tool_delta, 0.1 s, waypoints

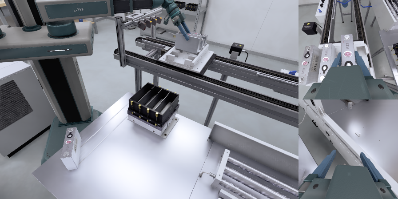R -632 381 194, 15 71 -69, -98 0 -22, 80. L 245 387 1004, 59 73 -35, -52 1 -86, 40. Camera 690, 1 67 75, 100 -2 0

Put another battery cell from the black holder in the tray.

R500501501500500500500 L501489499500500500460
